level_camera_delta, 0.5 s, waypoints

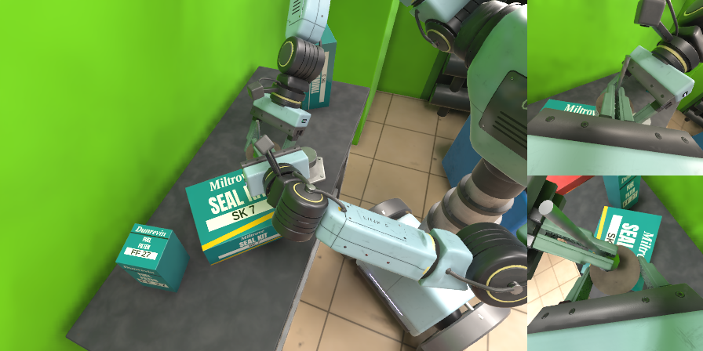R -35 518 443, -39 80 -46, -76 0 65, 75. L -41 468 432, -32 26 91, 94 0 33, 4. Camera 700, -6 80 60, 100 7 0

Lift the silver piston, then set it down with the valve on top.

R500499500500500500490 L503503509500500500496
